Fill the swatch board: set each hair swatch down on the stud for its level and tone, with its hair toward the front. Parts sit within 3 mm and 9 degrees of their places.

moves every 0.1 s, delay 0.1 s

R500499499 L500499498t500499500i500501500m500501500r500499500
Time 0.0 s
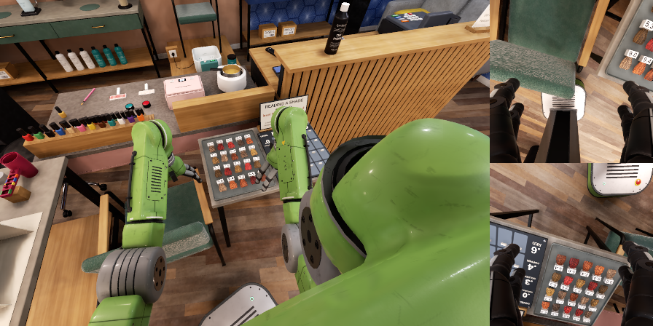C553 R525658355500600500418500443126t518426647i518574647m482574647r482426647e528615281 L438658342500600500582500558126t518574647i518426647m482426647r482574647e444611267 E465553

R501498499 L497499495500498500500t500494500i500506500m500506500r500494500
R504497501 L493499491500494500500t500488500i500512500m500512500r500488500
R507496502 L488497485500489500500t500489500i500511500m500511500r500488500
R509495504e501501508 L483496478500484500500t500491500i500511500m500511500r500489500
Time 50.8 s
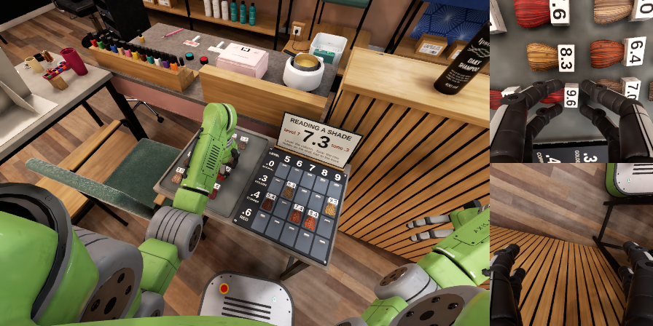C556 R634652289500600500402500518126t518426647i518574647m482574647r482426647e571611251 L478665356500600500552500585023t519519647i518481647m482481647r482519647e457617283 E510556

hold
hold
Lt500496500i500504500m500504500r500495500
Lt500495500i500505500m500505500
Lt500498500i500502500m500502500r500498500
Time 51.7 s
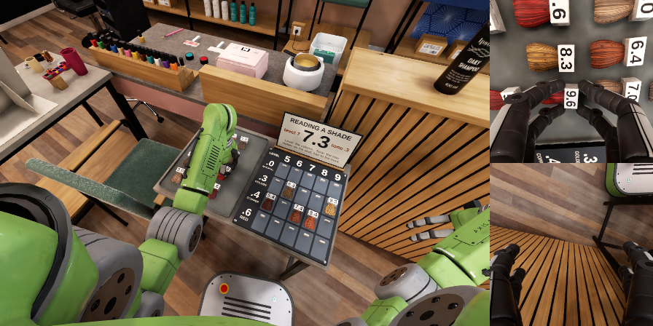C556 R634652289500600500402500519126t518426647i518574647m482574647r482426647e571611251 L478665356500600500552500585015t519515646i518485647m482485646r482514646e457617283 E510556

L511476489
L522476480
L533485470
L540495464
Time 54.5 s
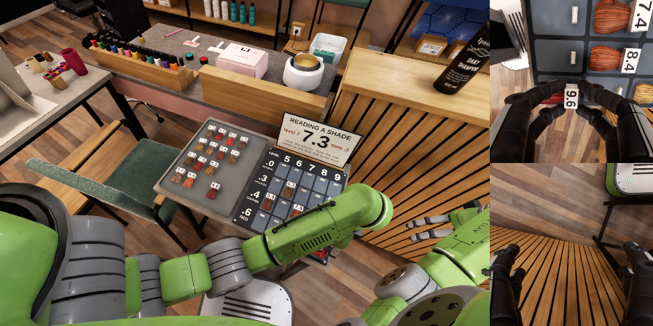C556 R634652290500600500402500519126t518426647i518574647m482574647r482426647e570611251 L554661290500600499542501591014t519515646i518485646m482485646r482514646e484620266 E510556

L499505500499499500500
L499505500
L499504499
L499502499
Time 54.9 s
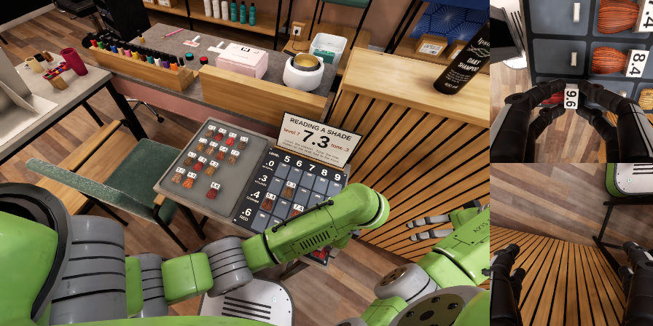C556 R634652290500600500402500519126t518426647i518574647m482574647r482426647e570611251 L554664290499600497541503591014t519515646i518485646m482485646r482514646e485621267 E510556

hold
hold
Lr500498500
Lt500499500i500501500m500501500r500499500
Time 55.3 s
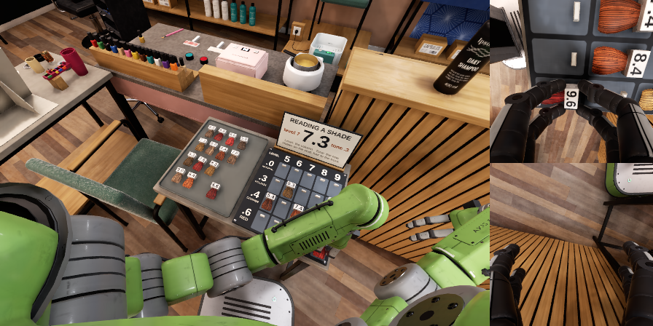C556 R634652290500600500402500519126t518426647i518574647m482574647r482426647e570611251 L554664290500600497541503591014t519515646i518485646m482485646r482514646e484622267 E510556

Lt500501500i500499500m500499500r500500499
Lr500501500
Lt500502500i500498500m500498500r500502500
Lt500503500i500497500m500497500r500503500
hold
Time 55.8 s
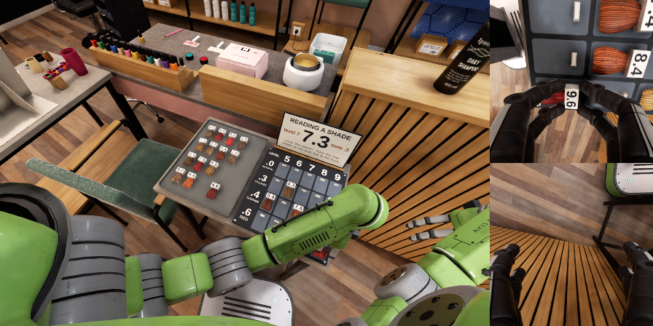C556 R634652290500600500402500519126t518426647i518574647m482574647r482426647e570611251 L554664290500600497541503591017t519517646i518484646m482484646r482516646e484622267 E510556

Lt500501500
Li500498500r500501500
L499494499r500501500
L499487500
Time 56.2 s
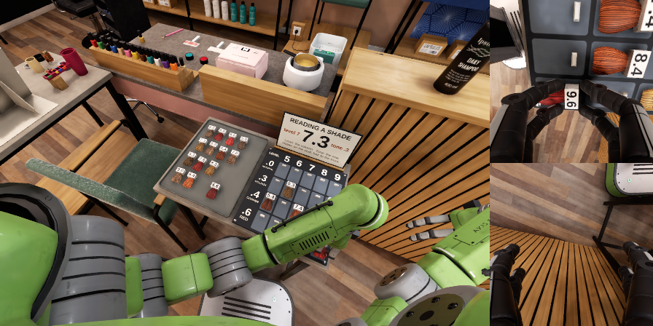C556 R634652290500600500402500519126t518426647i518574647m482574647r482426647e570611251 L554664290500600497541503591021t519519646i518482646m482482646r482518646e484622267 E510556

L491482505
L478481511t500501500m500499500
L465487518r500501500
L456494523
